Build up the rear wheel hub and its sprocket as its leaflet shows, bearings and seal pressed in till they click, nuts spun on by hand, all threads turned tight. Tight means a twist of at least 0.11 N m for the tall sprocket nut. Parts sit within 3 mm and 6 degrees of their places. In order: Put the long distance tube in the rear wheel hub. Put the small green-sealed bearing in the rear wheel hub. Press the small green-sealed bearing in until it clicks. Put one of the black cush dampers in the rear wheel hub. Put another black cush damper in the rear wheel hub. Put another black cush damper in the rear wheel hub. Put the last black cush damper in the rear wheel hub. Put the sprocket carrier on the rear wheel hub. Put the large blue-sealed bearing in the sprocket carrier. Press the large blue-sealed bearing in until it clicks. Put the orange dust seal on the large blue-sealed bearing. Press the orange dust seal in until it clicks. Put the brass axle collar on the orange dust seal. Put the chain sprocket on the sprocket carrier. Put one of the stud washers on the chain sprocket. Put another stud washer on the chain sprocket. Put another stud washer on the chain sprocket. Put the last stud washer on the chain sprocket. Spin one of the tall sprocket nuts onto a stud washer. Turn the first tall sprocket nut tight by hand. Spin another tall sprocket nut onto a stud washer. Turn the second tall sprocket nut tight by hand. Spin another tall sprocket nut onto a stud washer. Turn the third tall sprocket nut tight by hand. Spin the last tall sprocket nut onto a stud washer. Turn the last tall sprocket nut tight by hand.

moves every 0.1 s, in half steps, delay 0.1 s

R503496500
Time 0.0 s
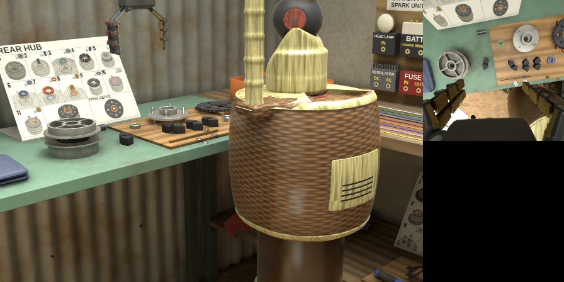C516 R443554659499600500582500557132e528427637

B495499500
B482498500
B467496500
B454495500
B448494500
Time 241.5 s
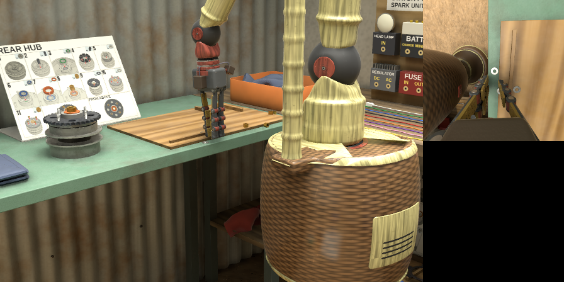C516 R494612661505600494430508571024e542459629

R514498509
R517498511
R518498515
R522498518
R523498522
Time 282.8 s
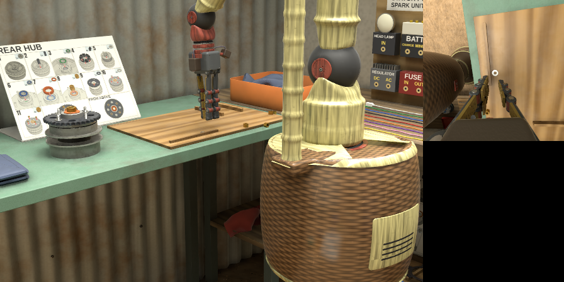C516 R490604677505600493438509578024e543459632

hold
R503498500
hold
hold
hold
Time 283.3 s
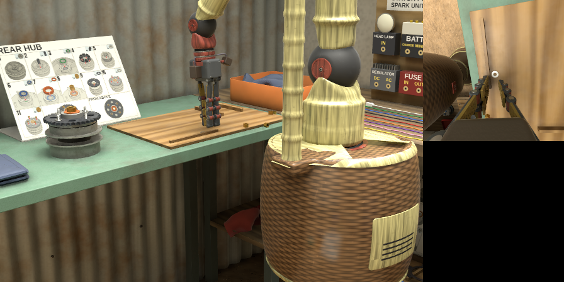C516 R491607677505600493439508578024e540461635

hold
hold
R503498500
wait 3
R508500494
R513502487
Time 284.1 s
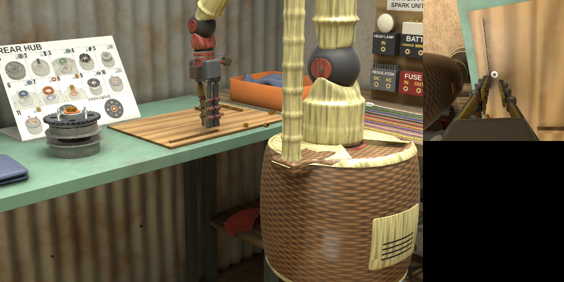C516 R491608677505600493439508578024e540461635

R516506484
R513508487
R509510492
R505512497
R504510498
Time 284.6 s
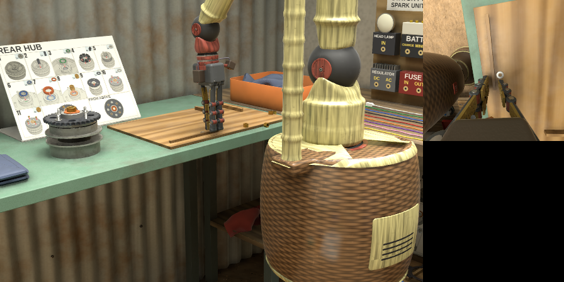C516 R493611674505600493439508578024e540462635

R503508500
hold
R504502498
hold
hold
R499500494
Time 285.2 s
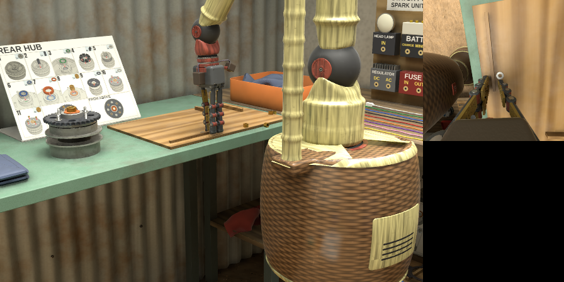C516 R493612674505600494438508578024e540462635

R496498492
R490498487500498500500
R487500487
R483500483500500500500
R480500481
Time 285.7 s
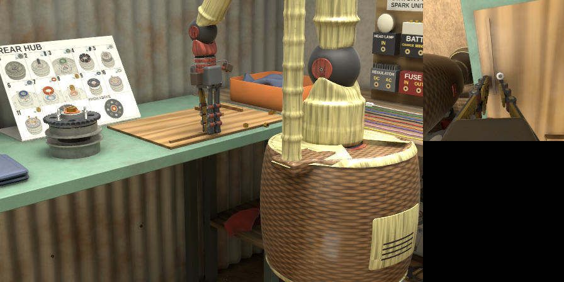C516 R490612672505600494438508578024e538462634

R475500477
R474500475
R472500474
R472500474
R471500473
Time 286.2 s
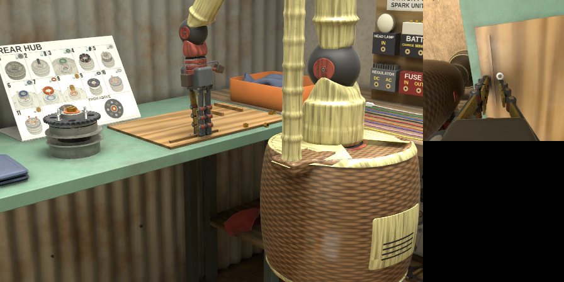C516 R483612666505600494438508578024e535463632

R473500473
R471500473
R472500474
R472500474
R472500474
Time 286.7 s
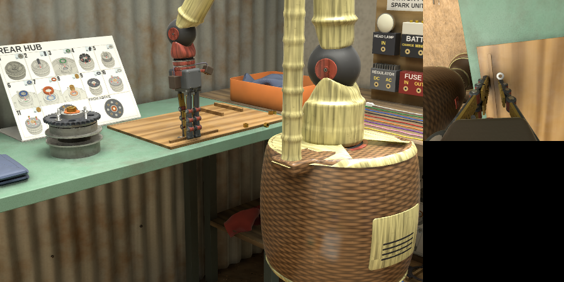C516 R475612659505600494438508578024e531464630

R472500474
R471500476
R471500476
R474500475
R477500478
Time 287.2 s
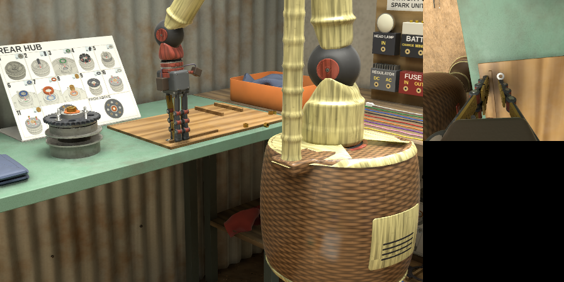C516 R467612654505600494438508578024e527465629

R480500481
R484500484
R489500488
hold
hold
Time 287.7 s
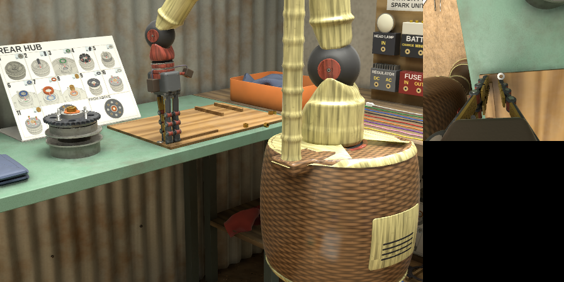C516 R462611649505600494438508578024e524466627

R503500500
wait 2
R503496500
R503490500500502500500
R494484501502518501500
R487478503506536502500
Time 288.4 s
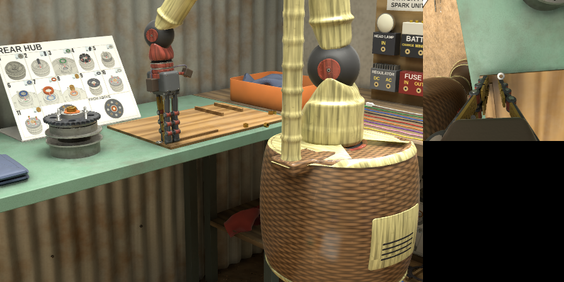C516 R461610649504600494442508581024e525465627

R487482503509558505500
R490490502513572506500
R494496501515580504500
R494496501514582502500
R496496502516584500500
